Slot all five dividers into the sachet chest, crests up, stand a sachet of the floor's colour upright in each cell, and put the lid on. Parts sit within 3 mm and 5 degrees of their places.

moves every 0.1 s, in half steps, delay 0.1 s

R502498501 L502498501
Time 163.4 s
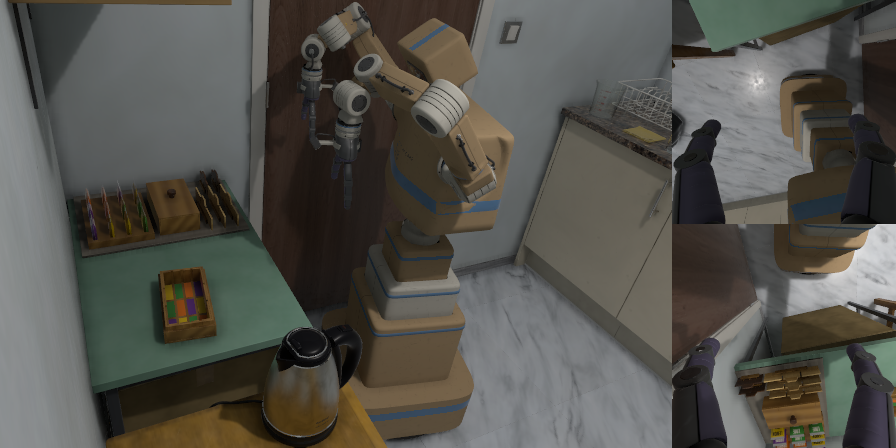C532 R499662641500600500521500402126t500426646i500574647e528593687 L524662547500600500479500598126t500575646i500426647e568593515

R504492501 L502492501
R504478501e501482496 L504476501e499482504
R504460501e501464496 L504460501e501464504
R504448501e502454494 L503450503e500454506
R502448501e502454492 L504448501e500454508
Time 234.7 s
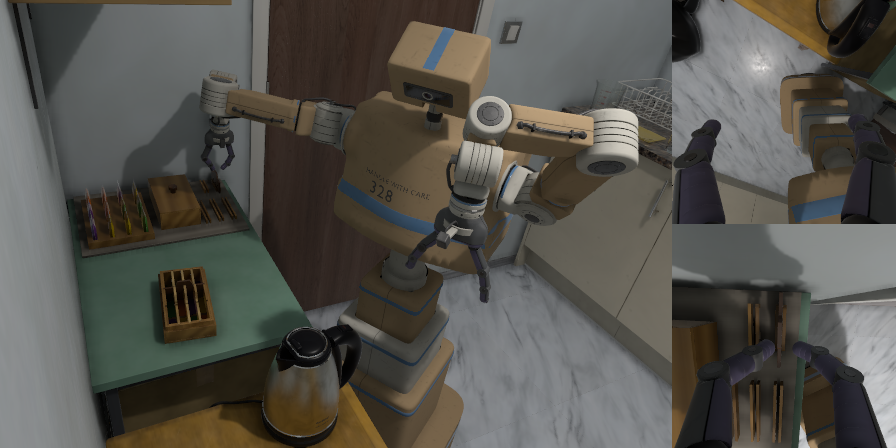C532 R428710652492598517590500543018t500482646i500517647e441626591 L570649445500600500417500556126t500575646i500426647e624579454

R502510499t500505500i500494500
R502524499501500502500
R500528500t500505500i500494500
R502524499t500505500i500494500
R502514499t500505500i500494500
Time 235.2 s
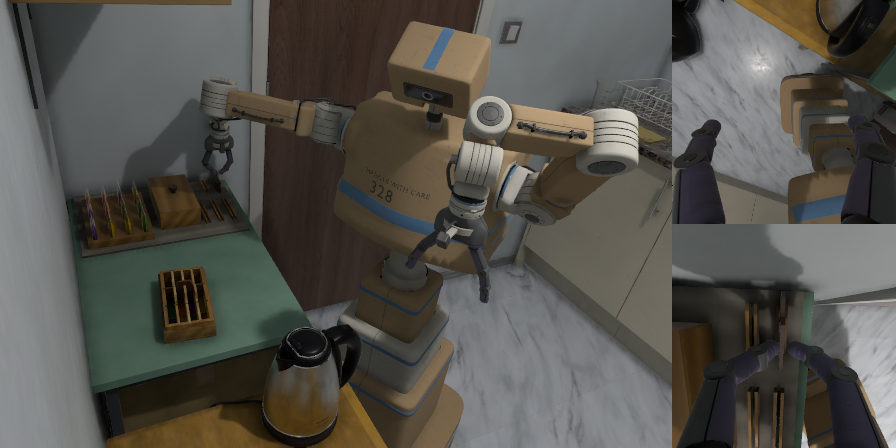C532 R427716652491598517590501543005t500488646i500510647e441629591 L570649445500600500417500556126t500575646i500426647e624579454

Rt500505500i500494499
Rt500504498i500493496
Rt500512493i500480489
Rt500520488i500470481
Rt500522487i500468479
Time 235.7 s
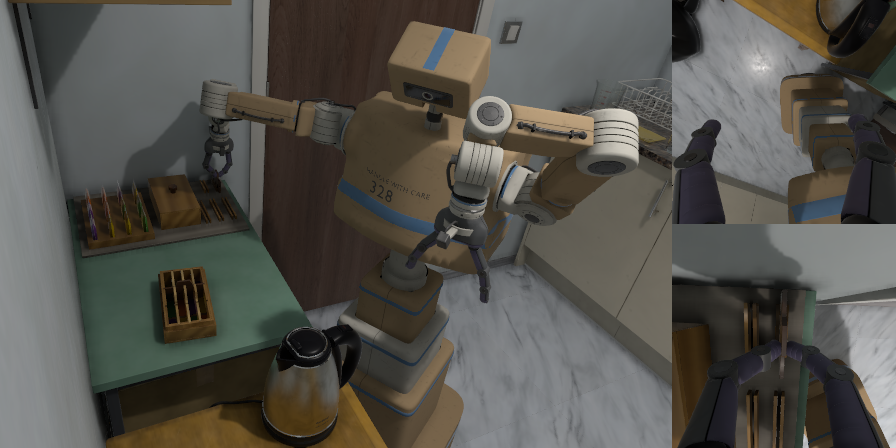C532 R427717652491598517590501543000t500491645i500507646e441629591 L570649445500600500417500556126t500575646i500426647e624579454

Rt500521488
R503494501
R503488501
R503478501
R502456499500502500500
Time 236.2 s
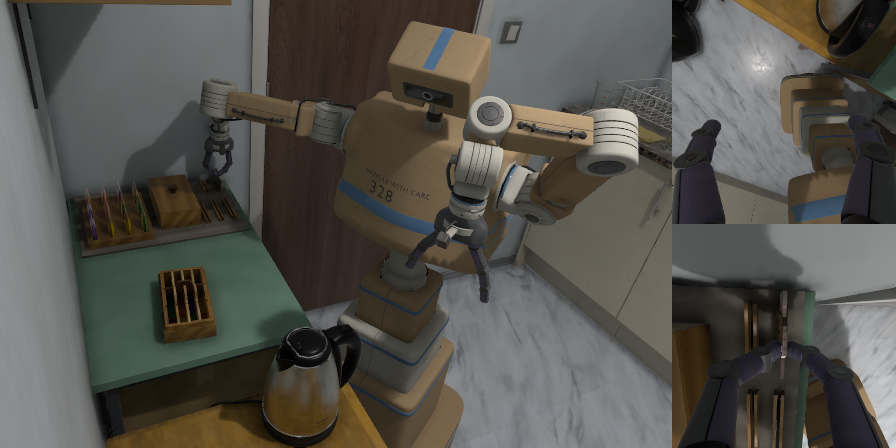C532 R427715652491598517590501543000t500492645i500507646e441628591 L570649445500600500417500556126t500575646i500426647e624579454

R499436494500504500500e502466487
R483436466500514500500e502454462
R464444435499526498500e502458437
R453458414501532497500e504468425
R452470405501536497500
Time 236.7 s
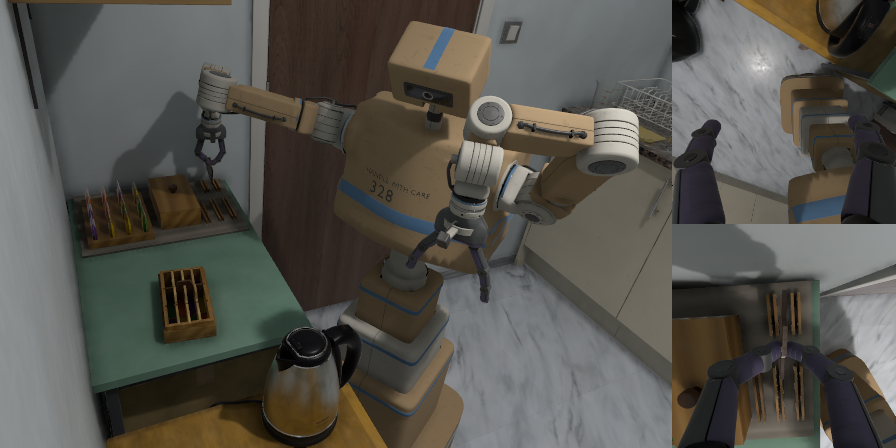C532 R421701640495598519596500527000t500492645i500507646e442619579 L570649445500600500417500556126t500575646i500426647e624579454

R457480401501536497500
R459486397499536498500
R465492396499536498500
R469496394499536498500
R476498390499536498500
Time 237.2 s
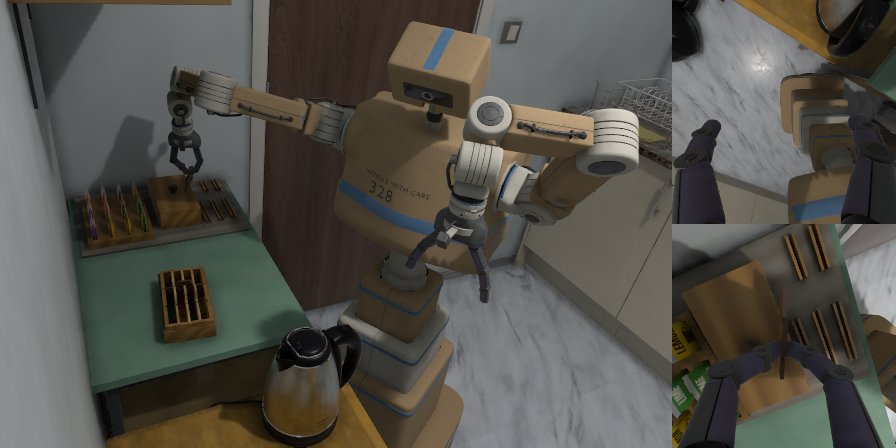C532 R410699612503598520600498494000t500492645i500507646e445613562 L570649445500600500417500556126t500575646i500426647e624579454

R481496392499534498500
R487496389497534499500
R491496393497532499500
R497496390497532499500
R501496390498532496500
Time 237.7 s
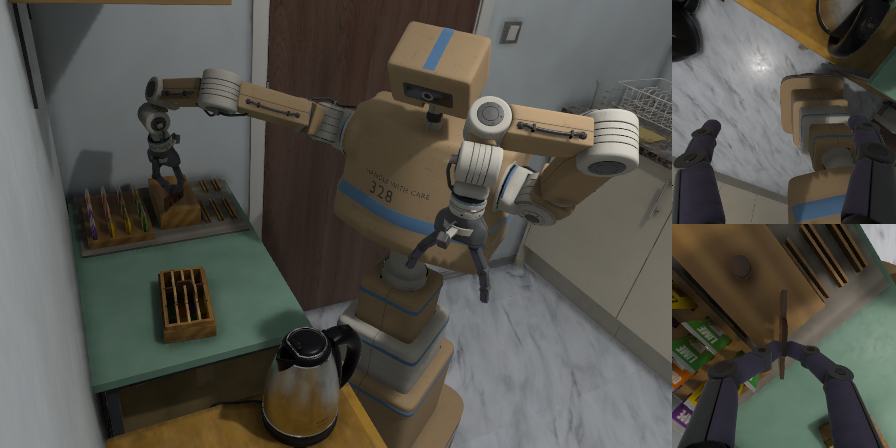C532 R406699583510598517594496465000t500492645i500507646e450609554 L570649445500600500417500556126t500575646i500426647e624579454

R507498389499534498500
R511498391497532499500
R516498388497532499500
R521498393497532499500
R525498395497530499500
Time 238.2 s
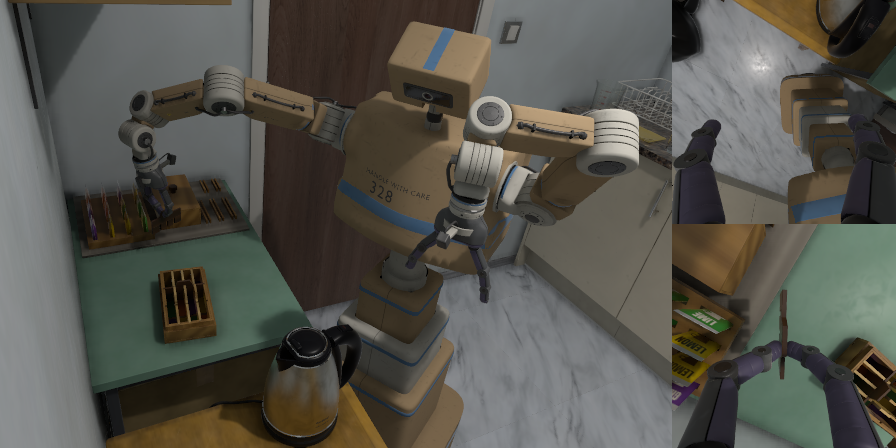C532 R409699553516598512579495438000t500492645i500507646e453607549 L570649445500600500417500556126t500575646i500426647e624579454

R529496395497530499500
R535496394497530499500
R539498396497530499500e509514475
R543498399496530497500e507526471
R545498400496530497500e509530467
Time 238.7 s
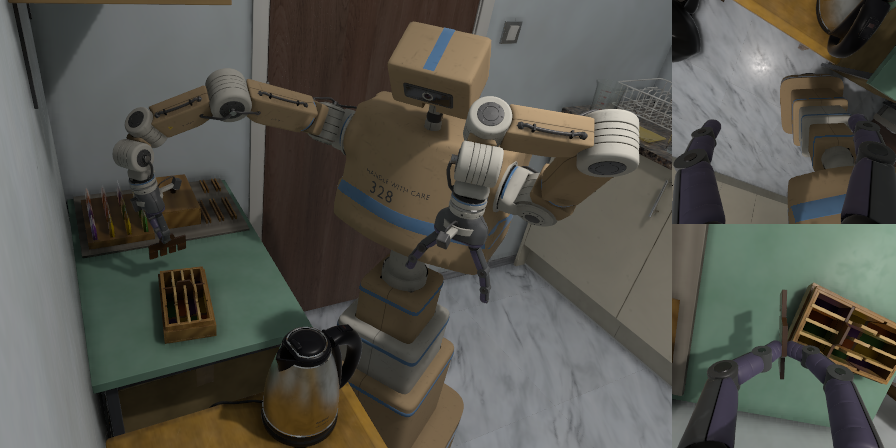C532 R417699527519598507561494421000t500492645i500507646e455608544 L570649445500600500417500556126t500575646i500426647e624579454

R551498401497530499500e514522467
R556500403497530499500e517522465
R559500408496528500500e517526465
R558504415497528499500e517534465
R544520439497520499500e512536473
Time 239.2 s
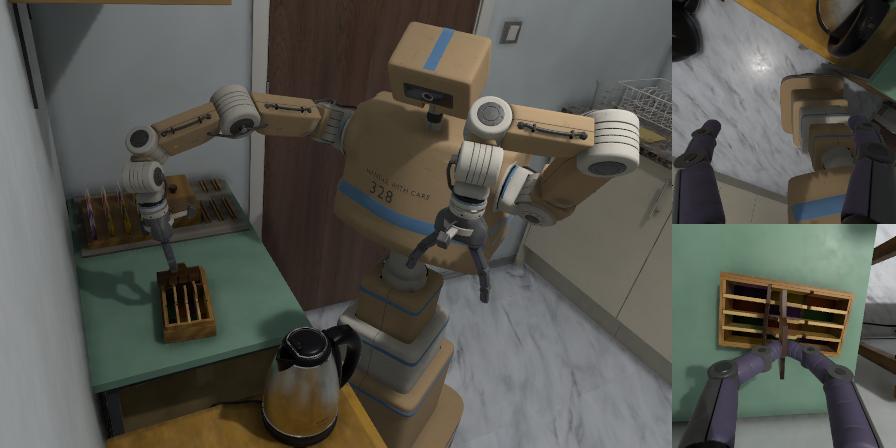C532 R431700498520598499535492407000t500492645i500507646e462614532 L570649445500600500417500556126t500575646i500426647e624579454

R523532471497510499500e503534485
R511524492497504499500
hold
hold
hold
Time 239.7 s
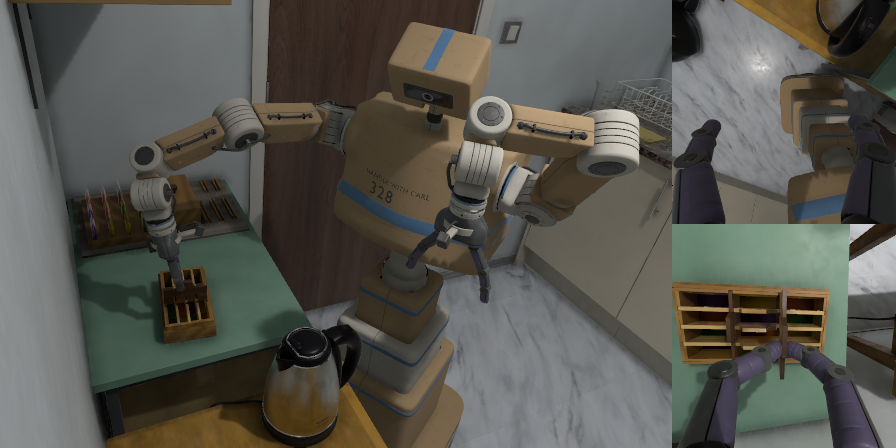C532 R434705494521598497531491405000t500492645i500507646e463618530 L570649445500600500417500556126t500575646i500426647e624579454

hold
hold
R503498505
hold
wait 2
R508498502503498505500
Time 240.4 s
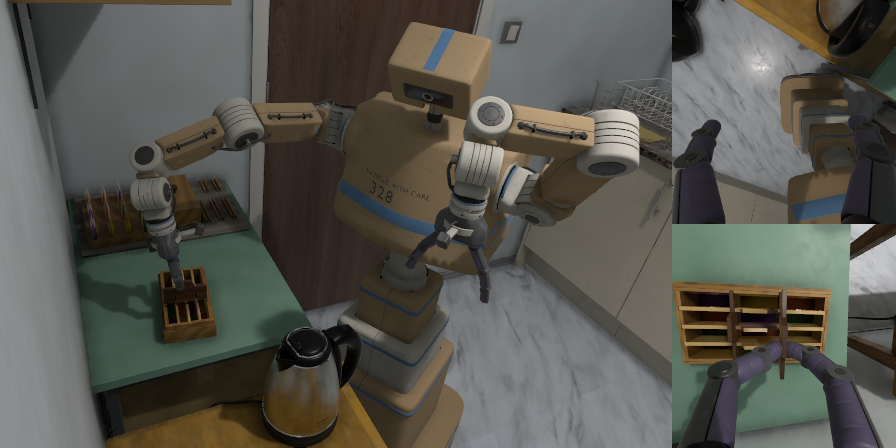C532 R434705494521598497531491405000t500492645i500507646e463618530 L570649445500600500417500556126t500575646i500426647e624579454

R513500502508492514500
R516498500508496518500
R512498498505510513500
R506498499501514506500
R500500504501496502500
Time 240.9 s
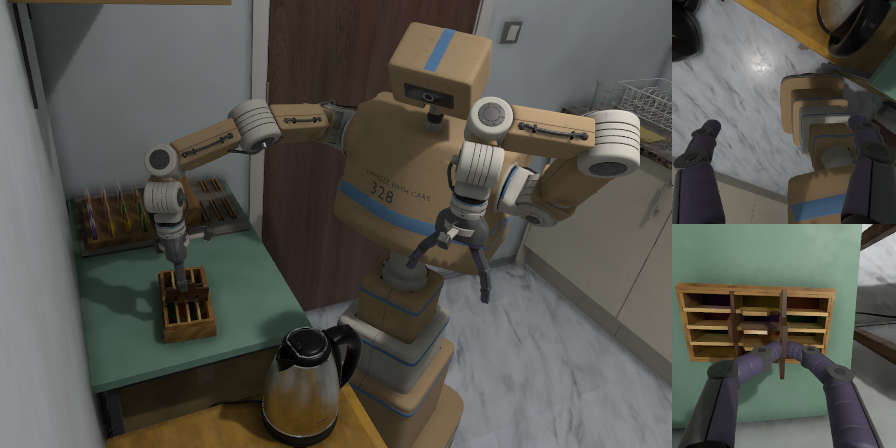C532 R436706494510599501529498404000t500492645i500507646e473615523 L570649445500600500417500556126t500575646i500426647e624579454

R501500506500488500500
R503500501500502500500
R504500500497516499500
R503500505495514496500
R500500512493506492500
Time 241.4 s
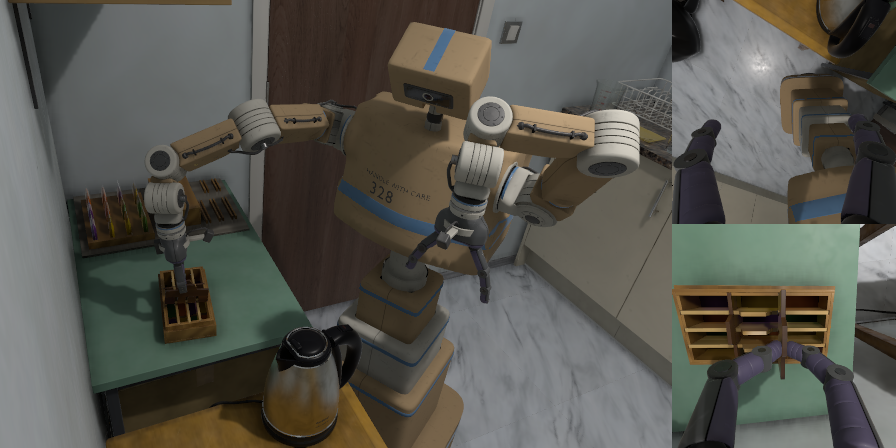C532 R436706494512599499526496403000t500492645i500507646e472615523 L570649445500600500417500556126t500575646i500426647e624579454

R499500514491502491500
R500500512493498492500
R501498502497488495500
R503498494501478497500
R505498493501480497500
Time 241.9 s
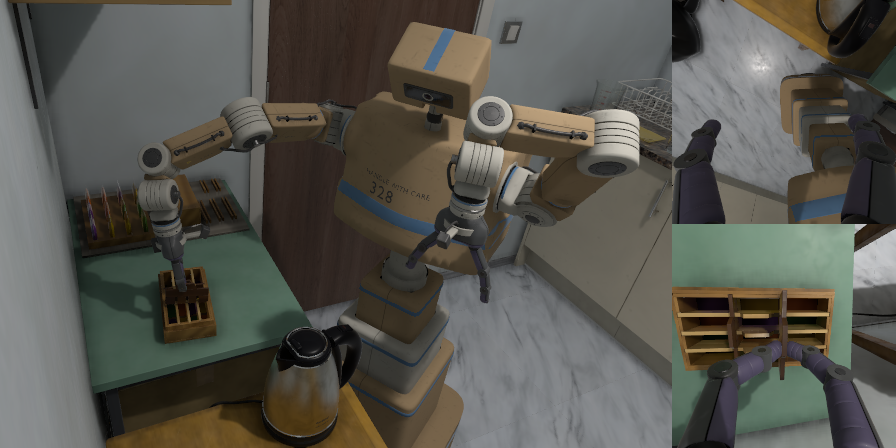C532 R435707495518598497533491406000t500492645i500507646e467617526 L570649445500600500417500556126t500575646i500426647e624579454

R504498503501500497500
R501498511500518500500
R501498513500520500500
R505498504500502500500
R506498494500484500500
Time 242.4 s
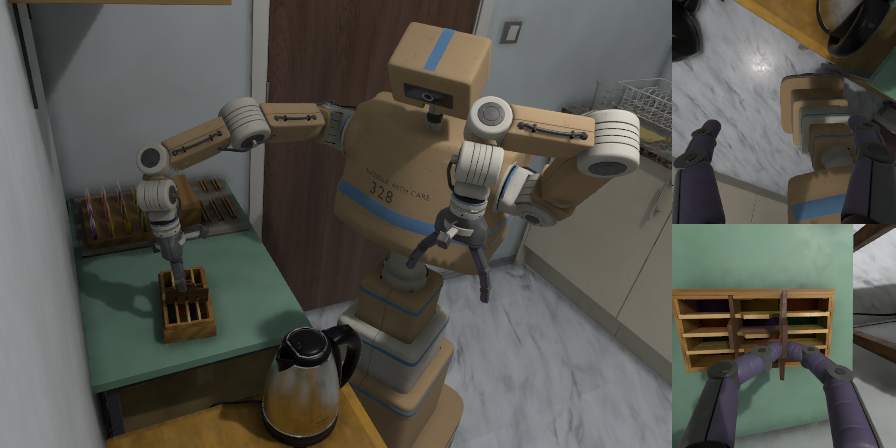C532 R435707495518598496527491404000t500492645i500507646e467616527 L570649445500600500417500556126t500575646i500426647e624579454

R507498492500478500500
R503498501500496500500
R501498511500514500500
R501498513500522500500
R503498505500506500500
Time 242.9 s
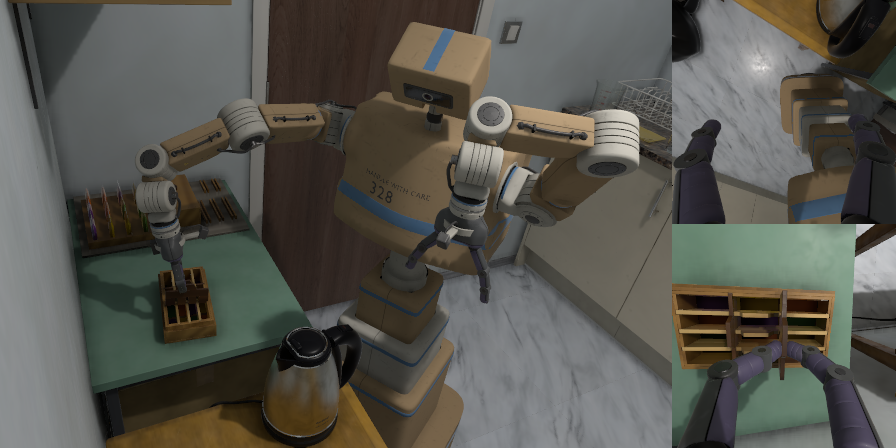C532 R435707495518598496527491404000t500492645i500507646e466617527 L570649445500600500417500556126t500575646i500426647e624579454

R507498496500486500500
R507498492500478500500
R504498500500492500500
R500498509500512500500
R501498513500522500500
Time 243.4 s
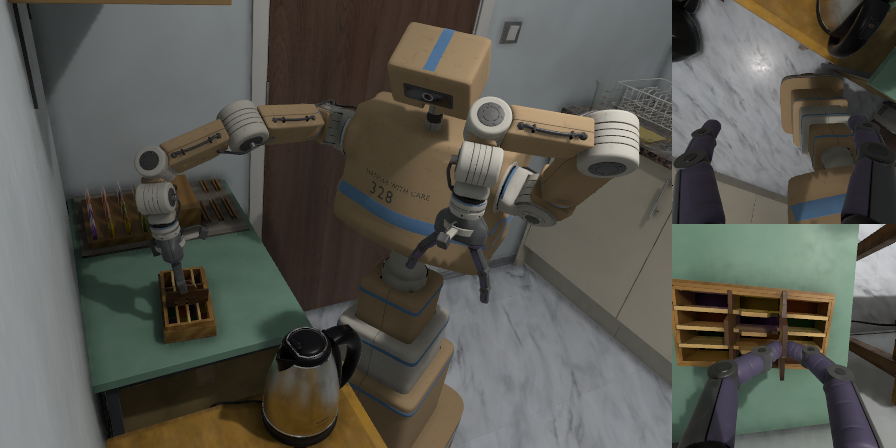C532 R435708495519598497532491406000t500492645i500507646e466617527 L570649445500600500417500556126t500575646i500426647e624579454

R502498508500510500500
R505498497500490500500
R507498492501478502500
R504500495500486500500
R499500503500502496500
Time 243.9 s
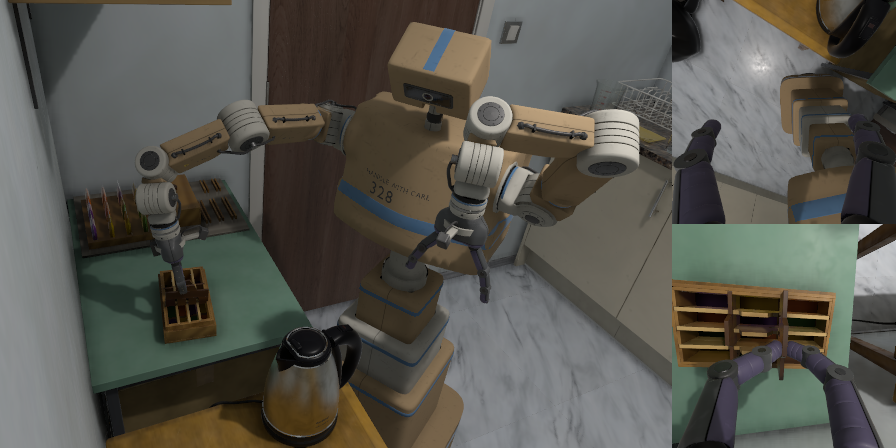C532 R436708494518598498536492407000t500492645i500507646e466618527 L570649445500600500417500556126t500575646i500426647e624579454

R497500506502510495500
hold
R502498504500502500500
hold
hold
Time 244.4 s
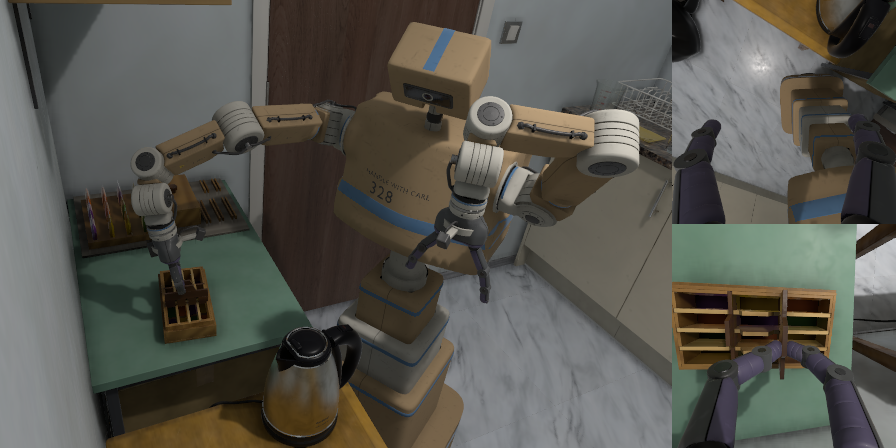C532 R435708495521598498531491405000t500492645i500507646e463620529 L570649445500600500417500556126t500575646i500426647e624579454

R504508503
R504522503
R503528501
R503526501
R504526503
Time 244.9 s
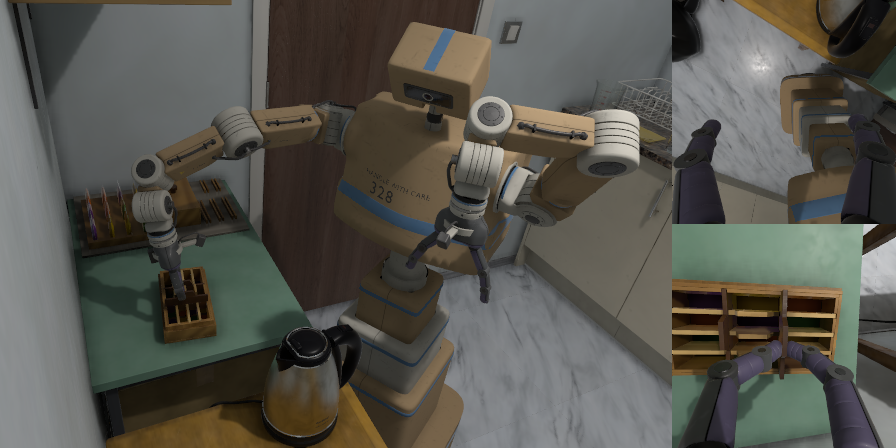C532 R435714494521598498531491405000t500492645i500507646e462624529 L570649445500600500417500556126t500575646i500426647e624579454

R504522503
R504512503
R504502503
hold
hold
Rt500510495i500482491
